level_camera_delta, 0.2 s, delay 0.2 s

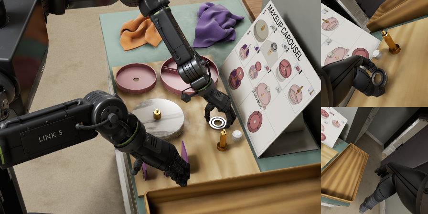R -3 827 652, 0 100 0, 100 0 -8, 81, tips 13 -10 103, 18 89 104, 3 90 105, -11 90 102, -24 88 86. L 178 1180 1132, 0 100 0, -94 0 34, 48, tips 13 -9 105, 20 -70 105, 5 -70 106, -8 -34 54, -18 -33 49. Base. Camera 1205, 0 70 71, 100 0 0

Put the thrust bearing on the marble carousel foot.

R500500500500500500500 L492474500500501500485t500491500i500504500m500505499r500500497l501500498 B500500500
